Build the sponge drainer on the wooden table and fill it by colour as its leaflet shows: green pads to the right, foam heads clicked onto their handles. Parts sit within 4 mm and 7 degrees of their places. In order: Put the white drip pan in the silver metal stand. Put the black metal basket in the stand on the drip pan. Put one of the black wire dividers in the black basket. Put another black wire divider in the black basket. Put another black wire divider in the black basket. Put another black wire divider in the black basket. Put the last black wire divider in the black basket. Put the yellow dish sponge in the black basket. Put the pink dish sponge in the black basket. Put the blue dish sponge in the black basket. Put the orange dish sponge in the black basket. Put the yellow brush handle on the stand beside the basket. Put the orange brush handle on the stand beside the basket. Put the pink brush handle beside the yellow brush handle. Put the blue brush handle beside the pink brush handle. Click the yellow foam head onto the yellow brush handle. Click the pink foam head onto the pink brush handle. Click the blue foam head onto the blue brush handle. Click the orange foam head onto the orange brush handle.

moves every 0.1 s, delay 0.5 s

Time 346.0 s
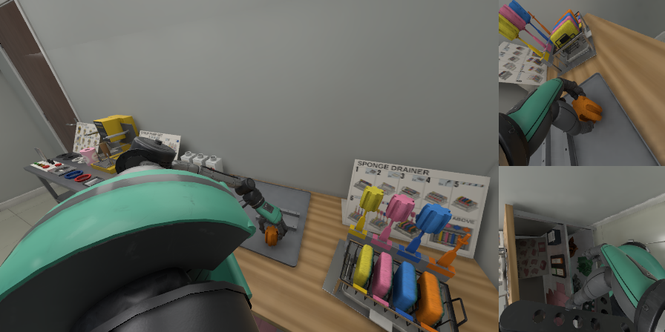C529 R539681185511509599571569486096t515488623i521606624m504606625r487607622l472604602e476591162 L519641363505600498409506541046t515485625i524424626m506425625r490460566l479461560e439545340 E563528

Lt502480496i499509498r500500497l501499497
L500496499t501479496i498513498m500512497r500500497l501499497
L500491499t501480495i498513497m499513496r500500497
L500480500t501478494i499513497m499513496r500500497l500500498
L500467501t501477494r500499497l500500498
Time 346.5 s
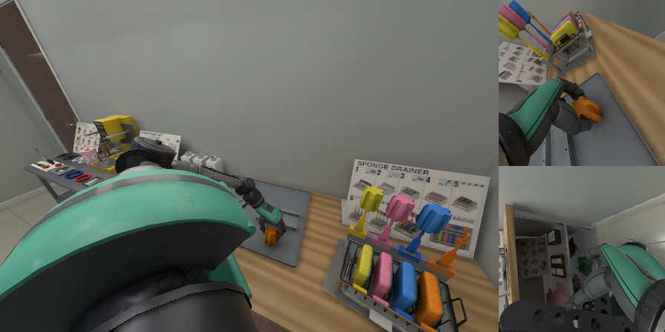C529 R539681185511509599571569486096t515488623i521606624m504606625r487607622l472604602e476591162 L519641363505600498409506541038t515481624i524428625m506428625r490460564l479461558e439545340 E563528

L500452500500499500500t501477494i499512497m500511497l500500498e479498485
L500440499500498500500t502476493m500512496r500499497l500499498e478498482
L506434498500496500500t502473492i499513497m500513496e481497484
L516434495500495500500t502472491m499513495r500499498l500499499
L530441490499493501500t502471491i499514496m499515495l500499499
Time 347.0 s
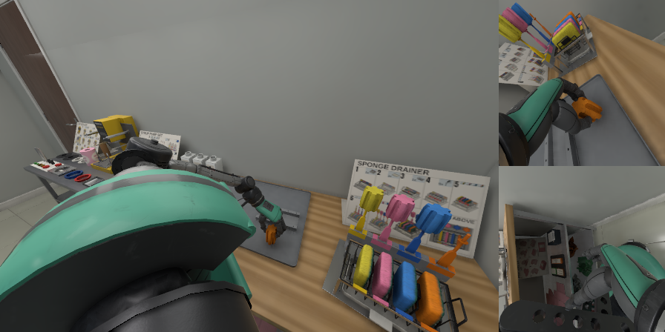C529 R539681185511509599571569486096t515488623i521606624m504606625r487607622l472604602e476591162 L519636363505600498409506541030t515478624i523432625m506432624r490460560l479460554e435544338 E563528

L542449485499492501500i498514496r500498499
L552458482499490500500
L557465480500489500500
L560469478500489500500
L561471478500489499500
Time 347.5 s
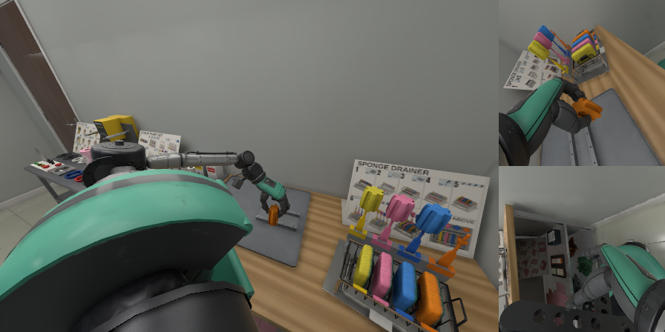C529 R539681185511509599571569486096t515488623i521606624m504606625r487607622l472604602e476591163 L523606362506600499406506535025t515475624i524435625m506434624r490459557l478459552e428542333 E563528

L561471478500489499500
L560471479500488499500
L560471478500488499500
L560471478500488499500e560490513
L561471478500489500500
